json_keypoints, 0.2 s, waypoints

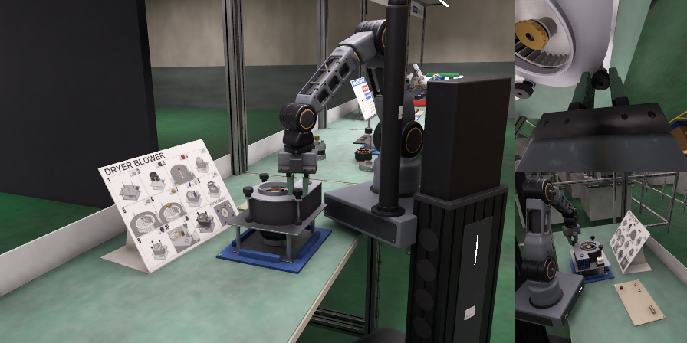R 36 399 192, 0 0 -100, -70 -71 0, 26. Base. Camera -864 1072 550, 82 -50 -26, -53 -85 -3
{"arm": {"points": [36.3, 399.1, 312.3, 52.8, 416.0, 192.4, 20.2, 383.0, 192.2]}, "base": [0.0, 0.0, 0.000]}

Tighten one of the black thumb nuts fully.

{"arm": {"points": [36.8, 397.4, 313.3, 44.8, 404.5, 193.3, 29.2, 391.3, 193.3]}}
